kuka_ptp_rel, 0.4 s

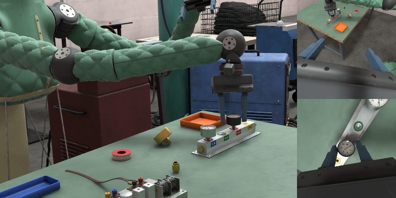R joints 79 5 -55 37 -140 96 78, 1112 -122 917, 16 -23 -96, -82 -58 0, 50. L joints 42 47 -3 112 99 -87 144, 730 346 1168, 36 -79 -49, -93 -29 -21, 110. Torso joints 594. Camera 1709 -1351 1316, -57 79 -24, 82 58 -4

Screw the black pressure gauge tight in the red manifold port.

R: PTP_REL {A1 -2.34, A2 5.74, A3 -1.63, A4 10.51, A5 5.49, A6 -6.25, A7 -28.12}
L: PTP_REL {A1 -0.04, A2 0.00, A3 0.03, A4 -0.07, A5 0.04, A6 0.00, A7 -0.08}
